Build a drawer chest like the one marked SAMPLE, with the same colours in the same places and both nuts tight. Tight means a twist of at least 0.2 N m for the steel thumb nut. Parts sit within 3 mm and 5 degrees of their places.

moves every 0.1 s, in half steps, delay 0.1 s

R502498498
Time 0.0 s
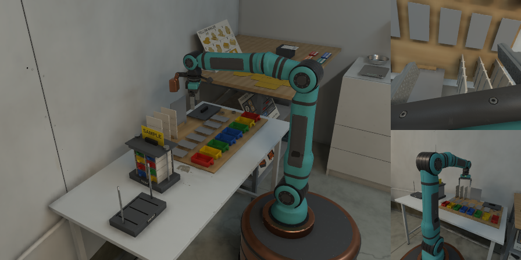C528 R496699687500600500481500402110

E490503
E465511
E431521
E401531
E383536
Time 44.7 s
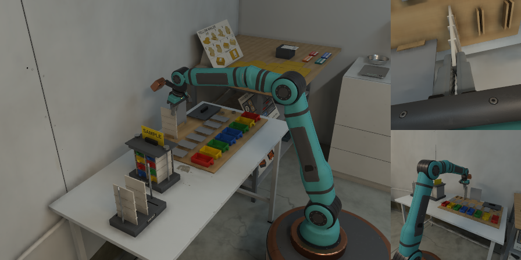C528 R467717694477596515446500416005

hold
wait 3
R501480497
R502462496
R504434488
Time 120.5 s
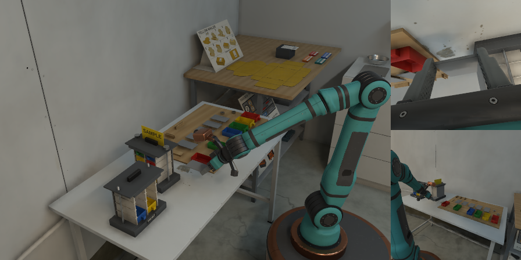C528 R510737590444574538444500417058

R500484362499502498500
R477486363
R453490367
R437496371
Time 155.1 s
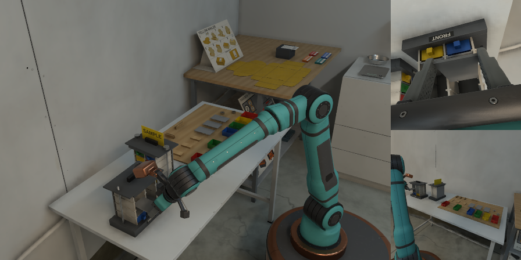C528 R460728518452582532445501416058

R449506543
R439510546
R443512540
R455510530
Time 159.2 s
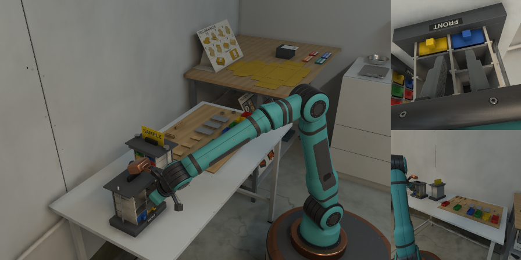C528 R456733533451582530447500415030

R573502622
R569500624
R568500625
R568500625
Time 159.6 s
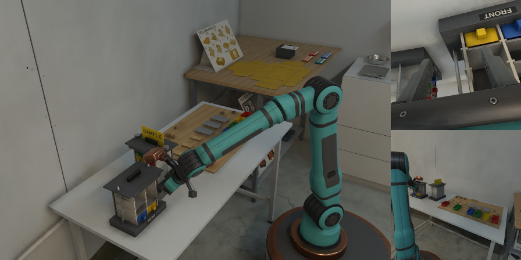C528 R468733554451582530448500415068

R566500626
R566502626
R564500627
R564500627
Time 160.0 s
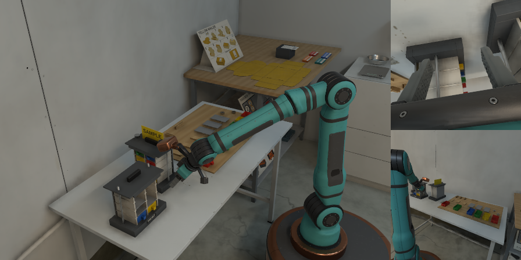C528 R479734575451582530448500415068

R564498627
R563498626
R561498627
R558498629
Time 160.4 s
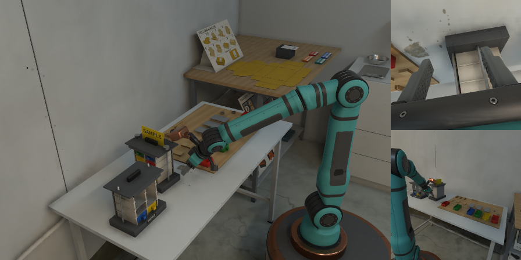C528 R490734597451582530448500415068

R553498632
R547498633
R542500634502502499500
R539500636
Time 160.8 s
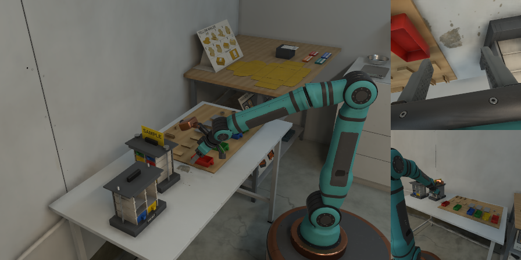C528 R498735619451582530448500415068

R537502637
R536502638501502502500
R536502638
R535502636
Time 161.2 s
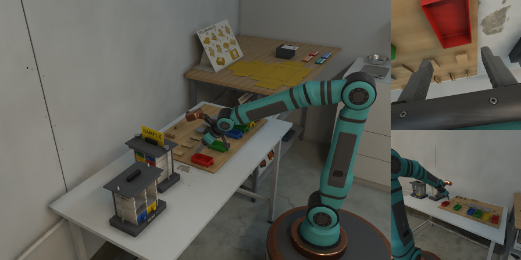C528 R505735643451582530447500415068

R535504636
R534506637502502499500
R534508637
R534506637
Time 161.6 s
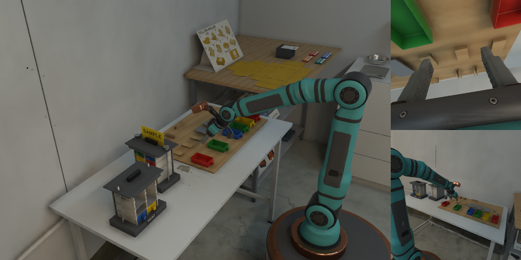C528 R511736666451582530447499415068

R534508637
R534510637
R530512633
R525518614
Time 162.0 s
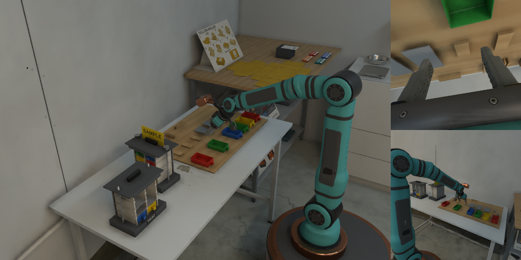C528 R516738689451582530447500415068

R517520591
R509526558
R500528531
R498522511
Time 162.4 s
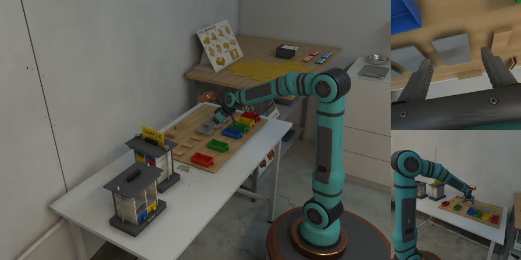C528 R519743705452582530447500415068

hold
hold
hold
hold
hold
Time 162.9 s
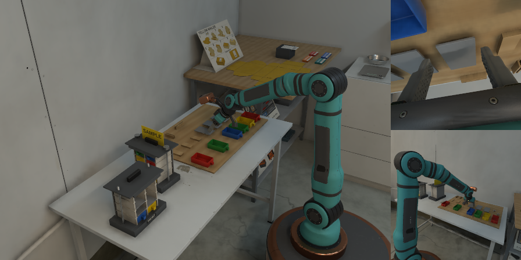C528 R519745705452582531446500416068

R500498496
hold
R501498494
hold
hold
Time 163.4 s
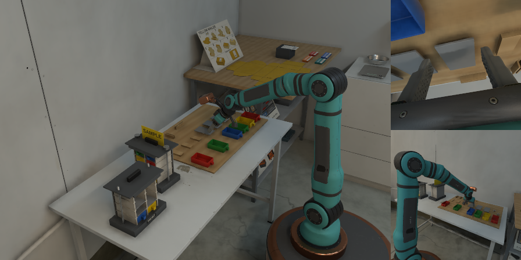C528 R518745705452582531446500416068

hold
R496512500
R492526503500502500500
R489538505
R492538505
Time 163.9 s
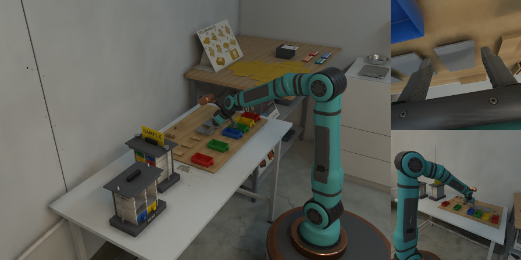C528 R517748705452582531446500416068

R495524503
hold
hold
hold
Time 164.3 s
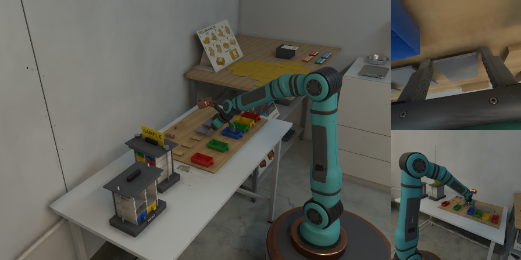C528 R516752706452582531446500416068

R502498499500500500481
hold
hold
hold
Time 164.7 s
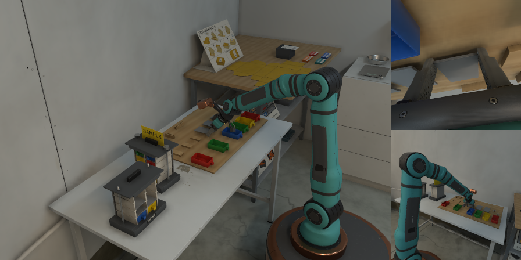C528 R516752706452582531446500416058

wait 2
R501484494
R501470487
R497456462
R494452432
R491454398501498502500
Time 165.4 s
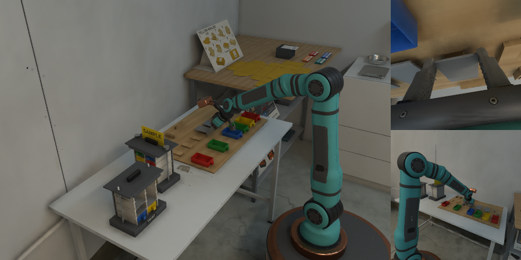C528 R516748703452582531446500416058

R490458375
R489464362
R487468358498496501500
R489472357
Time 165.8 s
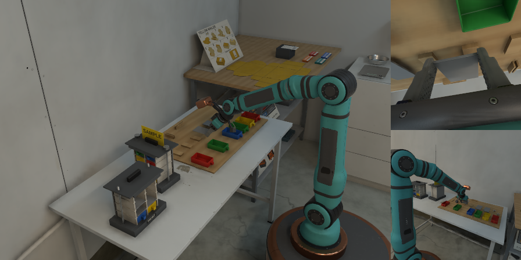C528 R514741682452582531446500416058

R491474359
R492474356
R494476358500498500500
R495478357500496500500
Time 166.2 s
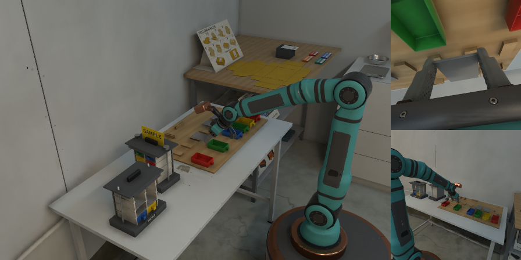C528 R512737658451582531447500415058

R498480357
R500484355497496499500
R499486356
R494490354
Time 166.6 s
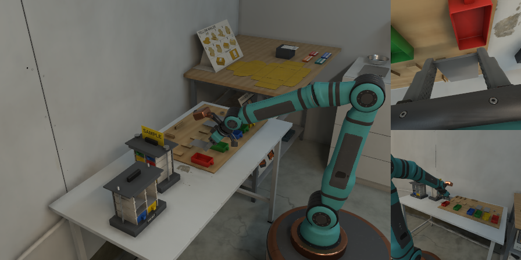C528 R512734634451582530449501414058

R486492357498498501500
R478492357498496501500
R470492360
R466490360
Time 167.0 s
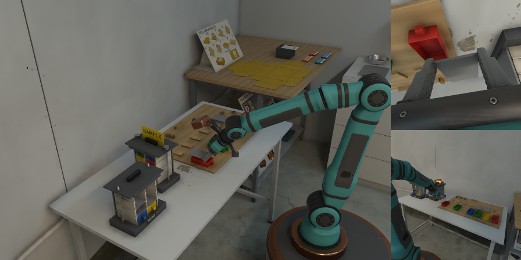C528 R509733609450582530450501414058

R462490360497496499500
R460490359
R459492360
R458490361
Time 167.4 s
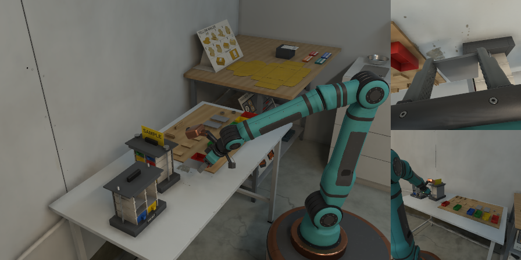C528 R503732586450582529451500413058

R456490362498496501500
R454490363
R453492363
R452490364
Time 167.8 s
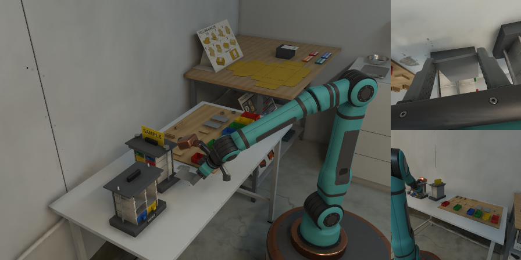C528 R495730562449581528452500412058

R449490366499498498500
R447490370499496498500
R445490378
R446490404
